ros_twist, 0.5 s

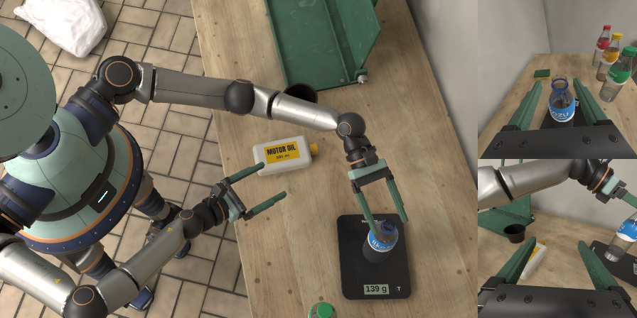R 462 251 1090, 37 89 -26, 93 -38 0, 80. L 746 296 1133, 77 -53 -35, -57 -83 0, 60. Camera 766 -153 2407, -28 29 -92, 82 56 -7

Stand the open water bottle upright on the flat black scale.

right_twist: {linear: {x: 0.000, y: 0.000, z: 0.000}, angular: {x: 0.00, y: 0.00, z: 0.00}}
right_gripper: {position: 0.080}
left_twist: {linear: {x: -0.021, y: 0.013, z: 0.012}, angular: {x: 0.00, y: 0.00, z: 0.00}}
left_gripper: {position: 0.064}
